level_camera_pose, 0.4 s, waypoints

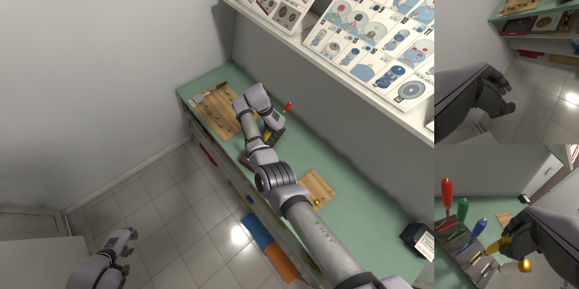R 249 668 409, 0 100 1, 93 1 -36, 17, tips 15 31 124, 22 62 125, 5 63 125, -12 43 56, -28 40 51. L -339 779 -64, 3 98 -21, 7 -21 -98, 26, tips 15 -26 124, 22 -68 126, 5 -68 126, -11 -40 66, -27 -38 59. Base. Camera 993, 0 90 44, 100 0 0
R562667352500600501593501464017t500500500i500500500m500500500r500500500l500500500 L415695234503598479507479402026t500500500i500500500m500500500r500500500l500500500 B500500500

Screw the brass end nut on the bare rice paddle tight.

R562667352500600500590500456002t502514496i499493498m500493497r500499500 L415695234503598479507479402027l500500499
